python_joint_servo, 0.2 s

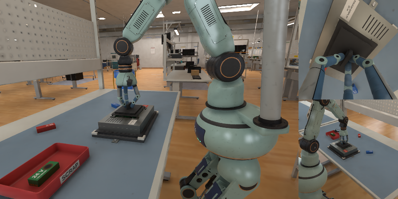R joints 0 14 119 1 39 11, 394 6 956, -1 1 -100, 98 -19 -1, 10, tips 0 -19 146, 6 5 147, -10 5 145. Torso joints 276. Base. Camera 271 679 1169, 3 -96 -27, -100 -3 -2
arm.servo_j([-0.007, 0.252, 2.076, 0.019, 0.689, 0.185])
arm.gripper.move(0.010)
arm.move_thumb(0.000, -0.019, 0.146)
arm.move_index(0.006, 0.005, 0.147)
arm.move_middle(-0.010, 0.005, 0.145)
torso.move(0.276)
base.move(0.000, 0.000, 0.000)

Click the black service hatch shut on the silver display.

arm.servo_j([-0.005, 0.261, 2.084, 0.024, 0.671, 0.176])
arm.gripper.move(0.000)
arm.move_thumb(0.000, -0.015, 0.145)
arm.move_index(0.004, 0.000, 0.145)
arm.move_middle(-0.010, 0.004, 0.144)
